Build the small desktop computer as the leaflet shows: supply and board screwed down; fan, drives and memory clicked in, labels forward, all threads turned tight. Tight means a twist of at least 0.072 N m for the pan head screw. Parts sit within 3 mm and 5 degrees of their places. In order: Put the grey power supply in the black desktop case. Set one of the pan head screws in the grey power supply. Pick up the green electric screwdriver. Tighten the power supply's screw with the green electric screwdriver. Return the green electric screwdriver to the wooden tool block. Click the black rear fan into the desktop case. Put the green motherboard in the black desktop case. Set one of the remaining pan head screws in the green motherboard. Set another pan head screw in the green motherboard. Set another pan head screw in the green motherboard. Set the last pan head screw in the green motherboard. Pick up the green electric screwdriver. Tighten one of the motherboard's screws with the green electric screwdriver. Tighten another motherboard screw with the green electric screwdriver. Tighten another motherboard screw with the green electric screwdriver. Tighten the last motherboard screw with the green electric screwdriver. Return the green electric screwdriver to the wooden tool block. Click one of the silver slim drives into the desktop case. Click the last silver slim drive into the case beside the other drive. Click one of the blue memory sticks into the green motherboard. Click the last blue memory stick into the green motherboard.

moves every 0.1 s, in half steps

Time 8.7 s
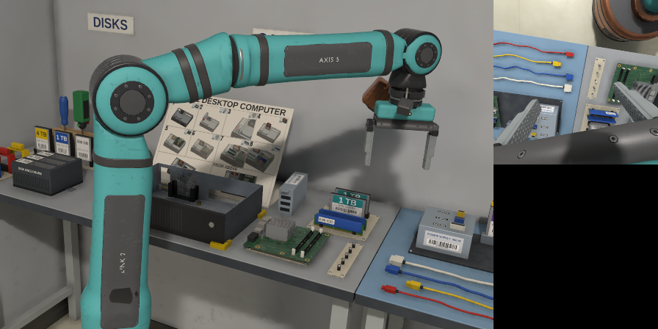C519 R584591518500600500400500507110

R498498498
B502503500
B507510500
B514521500
B521532500
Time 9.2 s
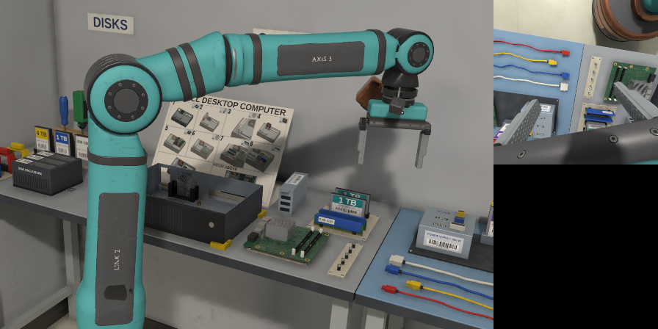C519 R580592521500600500400500507110

B527542500
B532550500
B535555500
B537558500
B538559500
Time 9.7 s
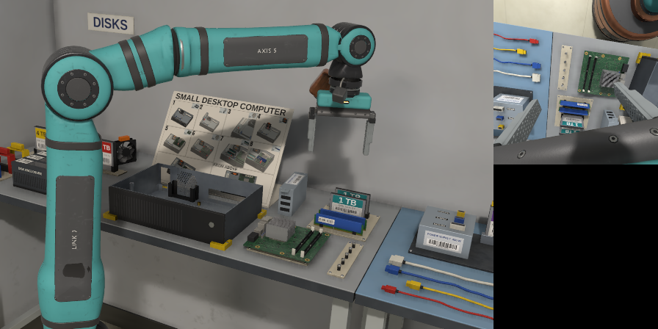C519 R554592540500600500400500507110

B538558500
B536554500
B532549500
B527541500
B521532500
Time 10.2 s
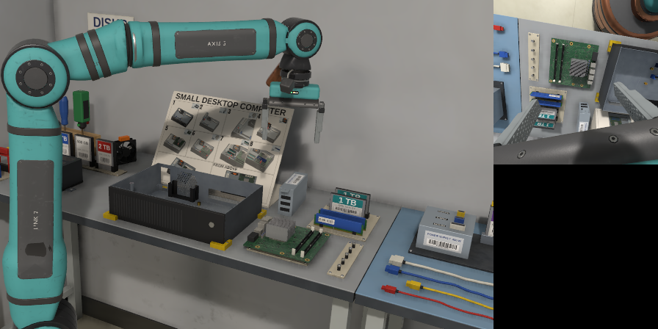C519 R531591558500600500400500507110

B514522500
B507511500
hold
hold
hold
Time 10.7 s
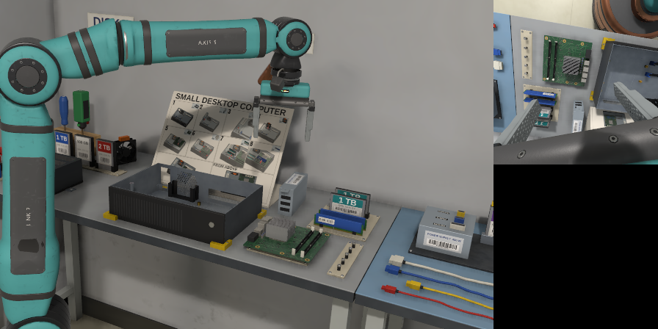C519 R528592560500600500400500507110

hold
hold
hold
hold
R501508514500500500460
R507520533500502500460
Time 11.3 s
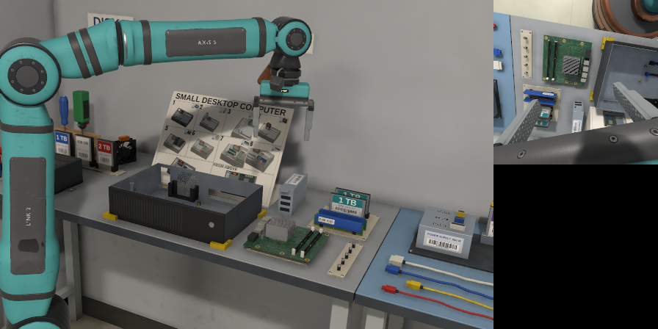C519 R527592561500600500400500507098

R515540561500508500460
R523556584500514500479
R529572607500520500500
R532582621500522500500
R534586629502524498500
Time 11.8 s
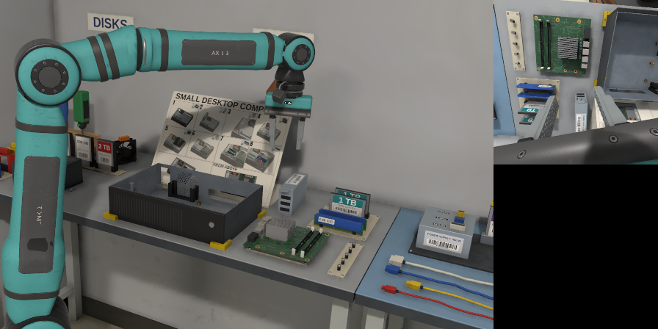C519 R532603578499600499401500517055

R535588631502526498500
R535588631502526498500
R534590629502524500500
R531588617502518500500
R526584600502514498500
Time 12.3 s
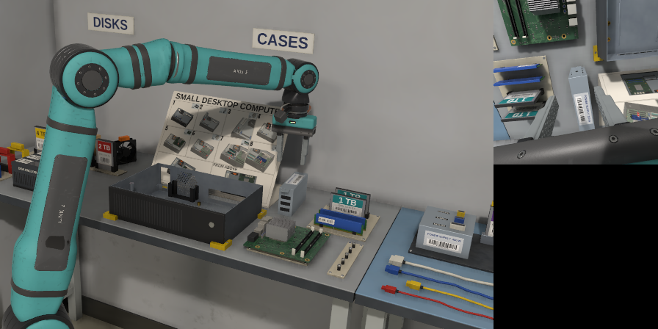C519 R539622605500600499406500533055

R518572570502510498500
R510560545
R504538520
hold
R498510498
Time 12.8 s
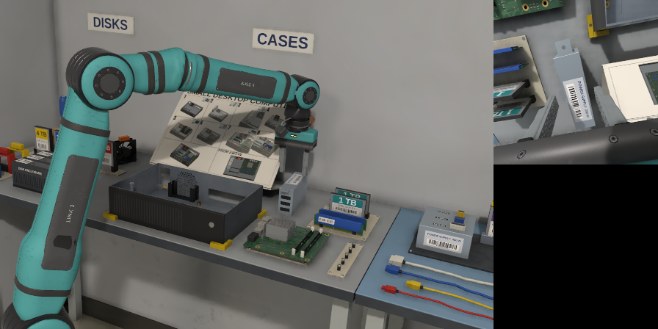C519 R542633615500600504408499538055

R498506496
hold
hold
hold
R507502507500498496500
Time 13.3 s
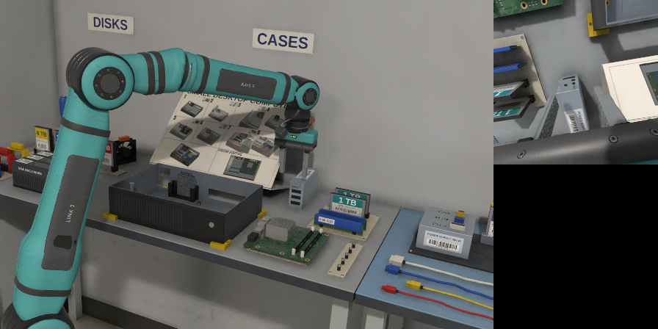C519 R542633615500600504408499538055

R518502522511498491500
R531502541527498484500
R538500551538498479500
R538496551540500481500
R533492543532500483500
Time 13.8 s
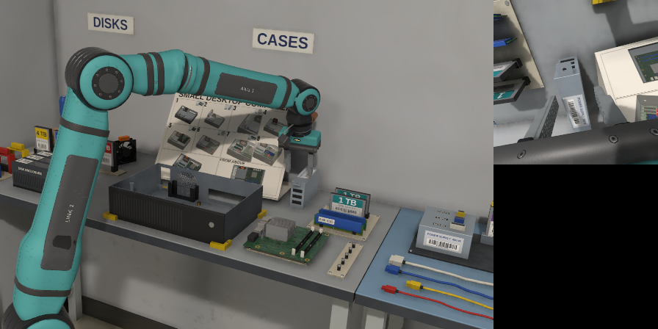C519 R548634623510597523407500537055

R522494528519500490500
hold
hold
hold
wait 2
R496496498
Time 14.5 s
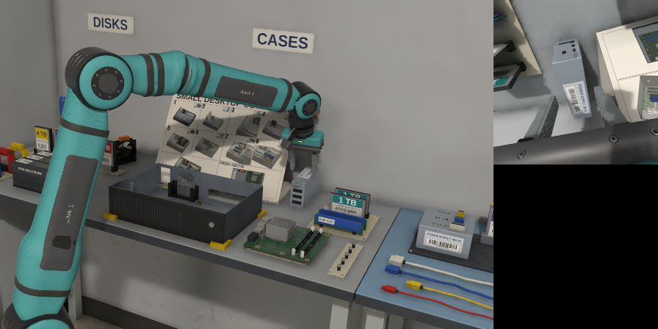C519 R551634627514594531407501537055

R496494498
hold
R496494498
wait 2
R493498485
R488500473
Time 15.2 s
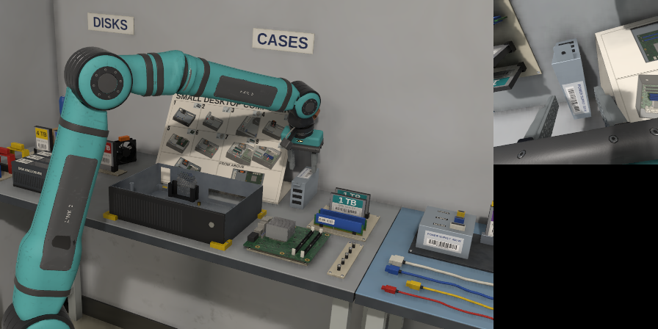C519 R551633626514594531407501537055

R483508460502500498500
R483516458
R487530467506502498500
R492540477510502497500
R495542488512502497500
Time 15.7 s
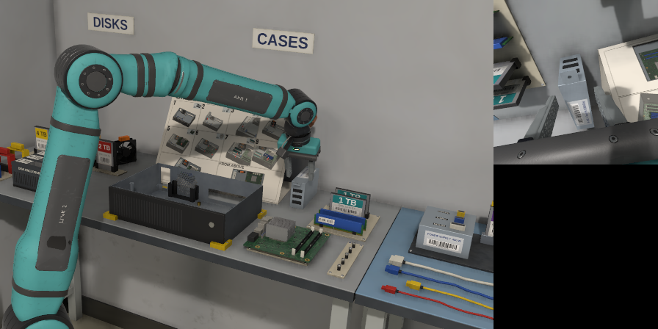C519 R548638620515593534408501538055

R495536490510502497500
R497522494
hold
R498502498
R498500498502500500460
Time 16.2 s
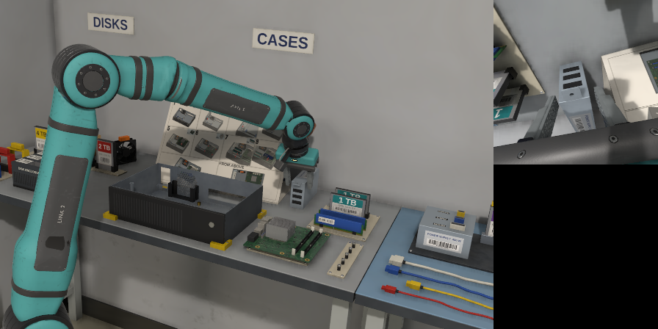C519 R548643619516591538408500539055

R498498498502500500460
R498496498500500500460
R498496500500500498490
R498496500500500498490
R498496500500500500490
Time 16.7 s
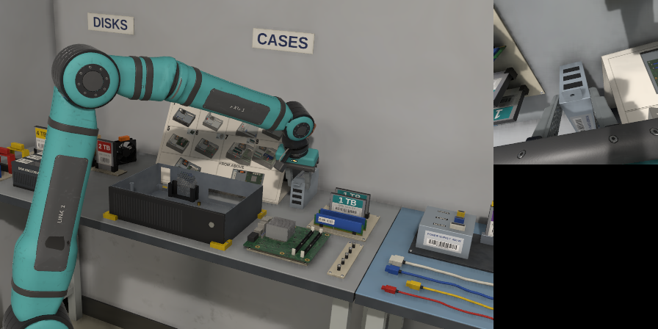C519 R548643619516591538408500539041

hold
hold
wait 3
R498496478500502498500
R495496457
R495496433500504498500
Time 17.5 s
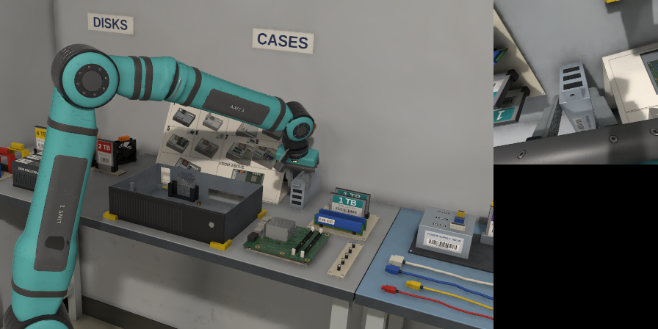C519 R548643617516591538408500540041

R494496421500506498500
R496496421500506498500
R496496431500506498500
R498496454
hold
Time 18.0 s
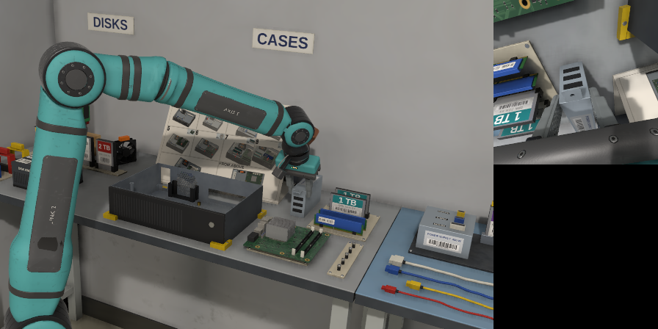C519 R547643603518591537410500543041

hold
R498496496
hold
hold
R498496496500500498514
hold
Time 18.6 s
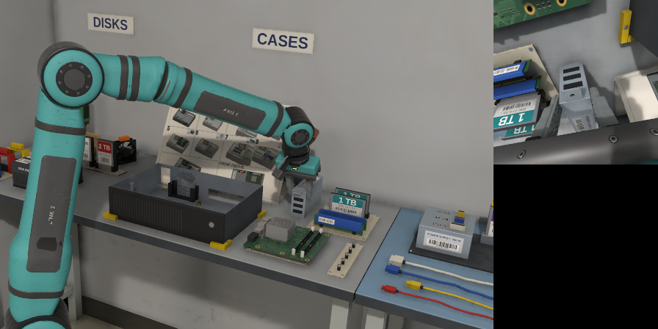C519 R547643602518591537410500543053

hold
hold
R498498500
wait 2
R503494510492500505500
R510492523483500509500
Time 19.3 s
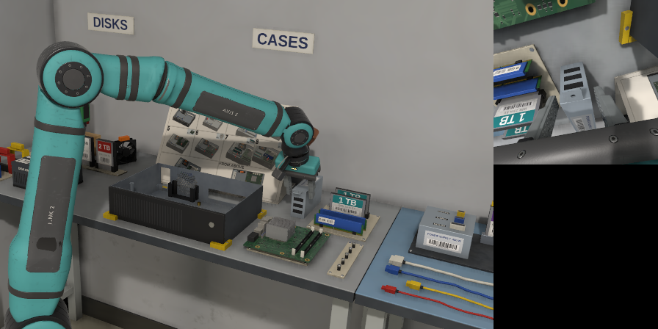C519 R547643602518591537410501543055

R517490538471500516500
R520490546464500517500
R522488548460500519500
R520488548460500519500
R519486542464500517500
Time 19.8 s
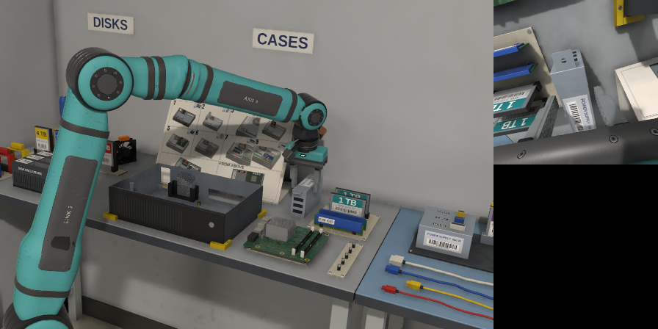C519 R551642611507599514410500543055

R515488535469500515500
hold
R503494510490500505500
hold
hold
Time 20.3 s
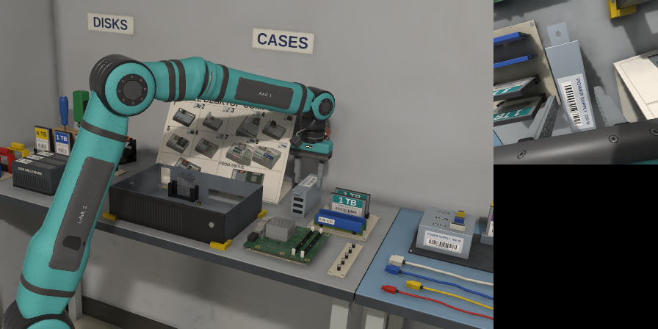C519 R554640616500600500410500543055

hold
R498498498500500500460
R498496498500500500460
R498496498500500500460
R498496498500500500490
R498496500500500500490
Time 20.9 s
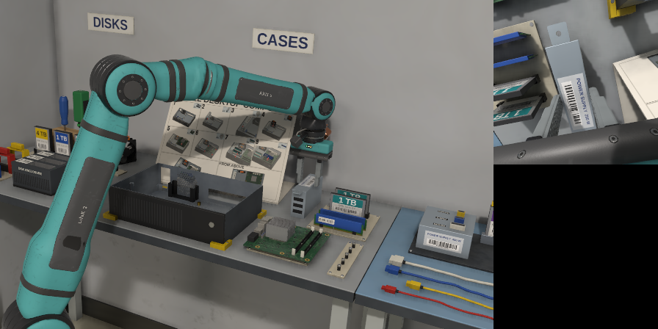C519 R554641616500600500410500543041

R498496500500500500490
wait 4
R498480498
R498460498
R498428498
R494398498
R478370494
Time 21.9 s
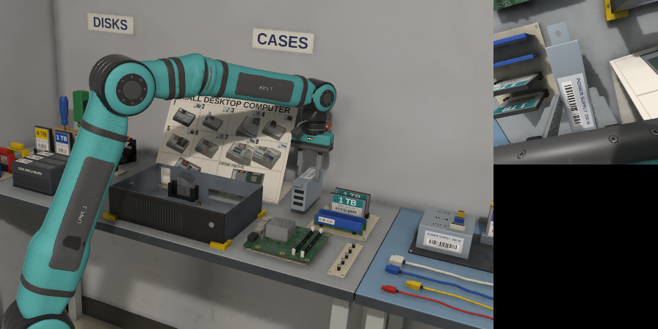C519 R554633616499600499410500543041

R457358490
R421368483
R389390479
R364424473
R350448470
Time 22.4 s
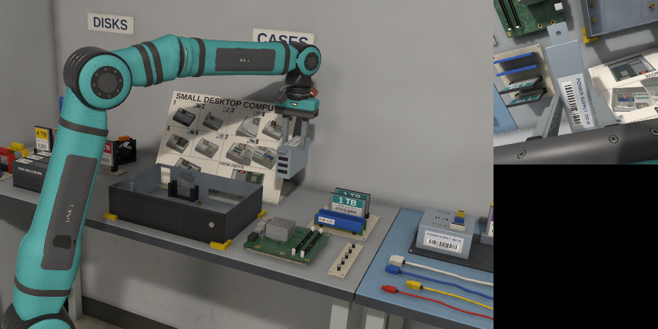C519 R538609613500600499410500543041

R344472469498500500500
R340486471
R340494475
R337496481
R336496489
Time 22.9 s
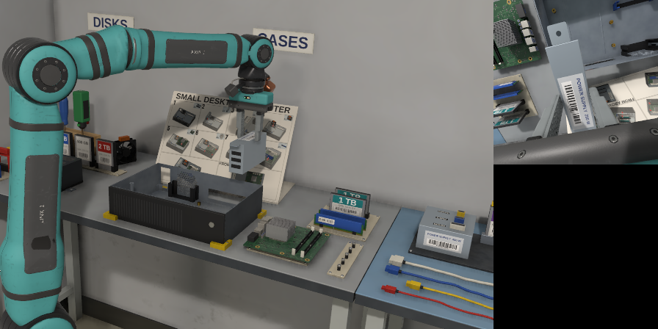C519 R506607608500600498410501543041

R336496497
R337496507
R338496515498500500500
R339496525
R341498533
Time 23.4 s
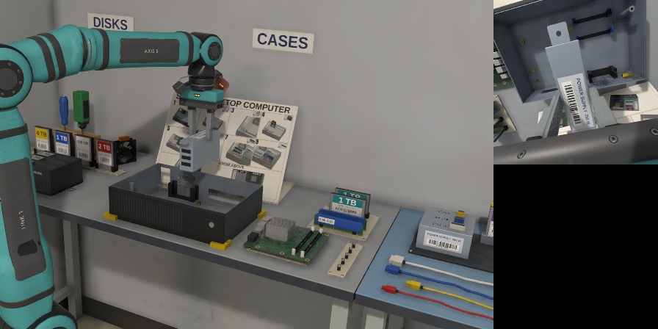C519 R473607609500600498410501543041

R342500537
R348504540
R367514535
R393524529
R430532518
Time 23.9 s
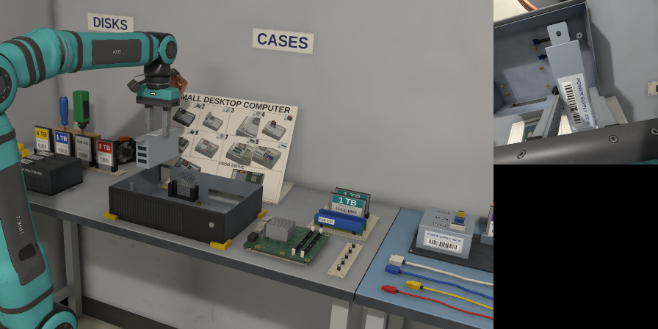C519 R445610616500600497410501543041

R463536511
R486526505
hold
hold
hold
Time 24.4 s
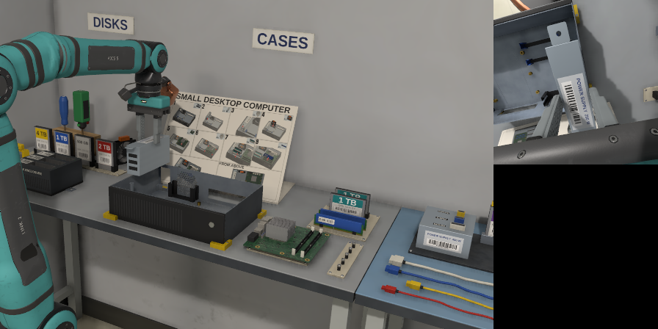C519 R440615618500600497410501543041

hold
hold
hold
R500496498
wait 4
R500510498
R500528500
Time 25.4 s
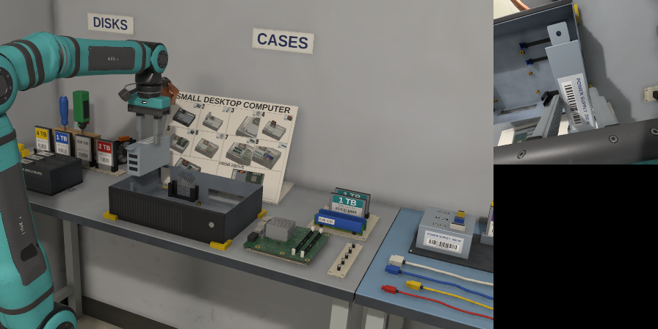C519 R440616618500600498410501543041

R500550500502500500500
R500562500
R500566498
R498564498
R498554498
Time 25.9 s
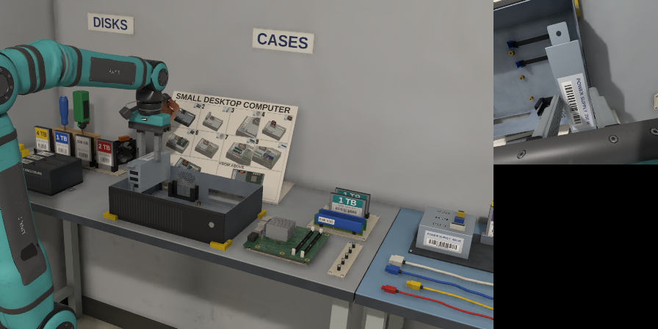C519 R440629618500600498410501543041

R498542498
R500530498
R498524498
R498514498
hold
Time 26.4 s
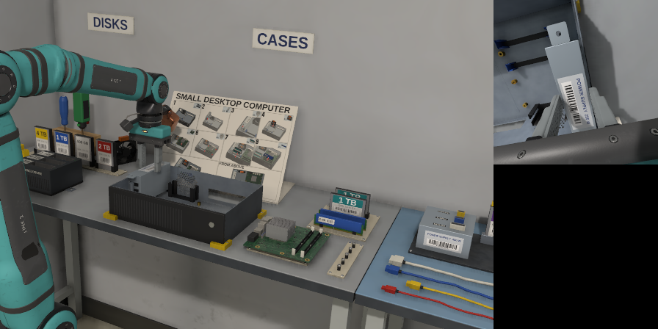C519 R440636618500600498410500543041

hold
hold
R497490494
R497482494
R497478494
hold
